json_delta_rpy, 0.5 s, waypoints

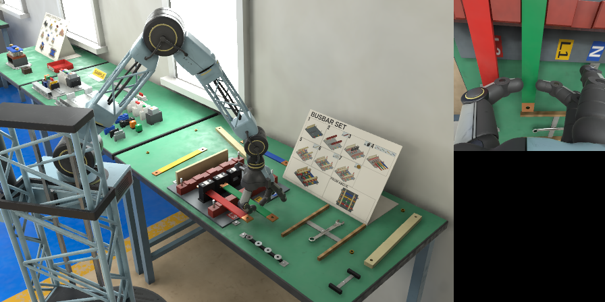R 237 -563 43, 4 -2 -100, 81 -58 4, 22, tips 0 -23 159, 30 104 172, 0 22 161, -30 104 172. Base. Camera -1123 -824 1066, 84 23 -49, 24 -97 -4

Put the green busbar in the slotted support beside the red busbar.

{"arm": {"position": {"x": 19.6, "y": 27.3, "z": 3.4}, "rotation": {"roll": -0.1, "pitch": -0.1, "yaw": 0.0}, "grip": 0.04, "thumb": {"thumb_x": 0.0, "thumb_y": 15.1, "thumb_z": -8.5}, "index": {"index_x": 0.0, "index_y": -5.3, "index_z": 3.0}, "middle": {"middle_x": 0.0, "middle_y": -24.9, "middle_z": -15.1}, "ring": {"ring_x": 0.0, "ring_y": -4.7, "ring_z": 2.8}}}
